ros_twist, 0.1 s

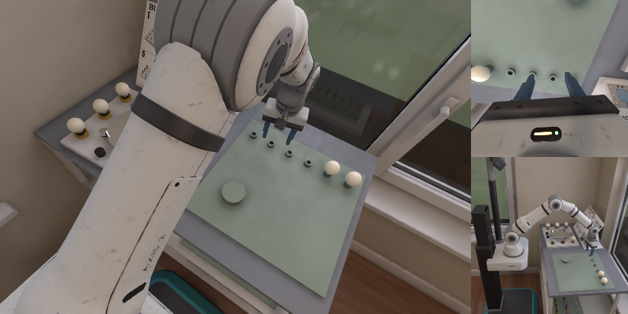R 678 11 121, 0 1 -100, -30 96 0, 62. Base. Camera 205 -106 671, 50 26 -82, 56 -82 8

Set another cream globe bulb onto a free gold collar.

twist: {linear: {x: 0.065, y: -0.199, z: 0.007}, angular: {x: 0.01, y: 0.05, z: 0.75}}
gripper: {position: 0.062}
cmd_vel: {linear: {x: 0.000, y: 0.000}, angular: {z: 0.00}}
